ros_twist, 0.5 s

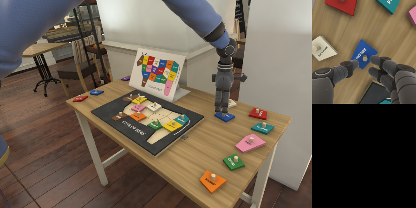R 268 -1062 57, 0 -1 -100, -89 45 0, 23, tips 0 -23 177, 15 23 178, -15 22 178. Base. Camera -459 -751 529, 87 -2 -49, -8 -99 -10

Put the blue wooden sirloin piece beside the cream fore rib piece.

twist: {linear: {x: -0.001, y: 0.002, z: -0.036}, angular: {x: 0.00, y: 0.00, z: 0.02}}
gripper: {position: 0.006}
thumb: {thumb_x: 0.000, thumb_y: 0.020, thumb_z: 0.000}
index: {index_x: 0.000, index_y: -0.016, index_z: 0.000}
middle: {middle_x: 0.000, middle_y: -0.017, middle_z: 0.000}
cmd_vel: {linear: {x: 0.000, y: 0.000}, angular: {z: 0.000}}
